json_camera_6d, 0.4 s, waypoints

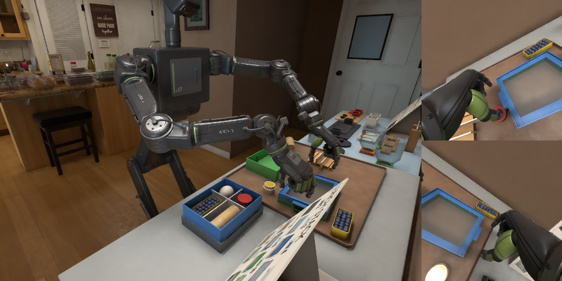R 255 146 692, 8 85 52, 79 26 -55, 42, tips 15 7 125, 15 86 125, 6 43 74, -10 41 66, -21 39 60. L 424 83 871, -11 96 27, -79 -25 56, 42, tips 15 -7 124, 15 -86 125, 6 -43 74, -10 -41 66, -22 -39 59. Base. Camera 512, 0 -92 -40
{"right": {"position": [0.255, 0.146, 0.692], "rotation": [0.604, -0.454, 0.655, 0.793, 0.264, -0.549], "gripper": 0.042, "thumb": [0.015, 0.007, 0.125], "index": [0.015, 0.086, 0.125], "middle": [0.006, 0.043, 0.074], "ring": [-0.010, 0.041, 0.066], "little": [-0.021, 0.039, 0.060]}, "left": {"position": [0.424, 0.083, 0.871], "rotation": [-0.603, 0.154, -0.782, -0.790, -0.249, 0.560], "gripper": 0.042, "thumb": [0.015, -0.007, 0.124], "index": [0.015, -0.086, 0.125], "middle": [0.006, -0.043, 0.074], "ring": [-0.010, -0.041, 0.066], "little": [-0.022, -0.039, 0.059]}, "base": [0.000, 0.000, 0.000]}

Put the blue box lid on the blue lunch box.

{"right": {"position": [0.283, 0.153, 0.702], "rotation": [0.600, -0.468, 0.649, 0.794, 0.246, -0.556], "gripper": 0.043, "thumb": [0.015, 0.007, 0.125], "index": [0.015, 0.086, 0.125], "middle": [0.006, 0.044, 0.075], "ring": [-0.010, 0.041, 0.066], "little": [-0.021, 0.040, 0.060]}, "left": {"position": [0.424, 0.083, 0.871], "rotation": [-0.603, 0.154, -0.782, -0.790, -0.248, 0.560], "gripper": 0.043, "thumb": [0.015, -0.007, 0.124], "index": [0.015, -0.086, 0.125], "middle": [0.006, -0.043, 0.074], "ring": [-0.010, -0.041, 0.066], "little": [-0.022, -0.039, 0.059]}, "base": [0.000, 0.000, 0.000]}
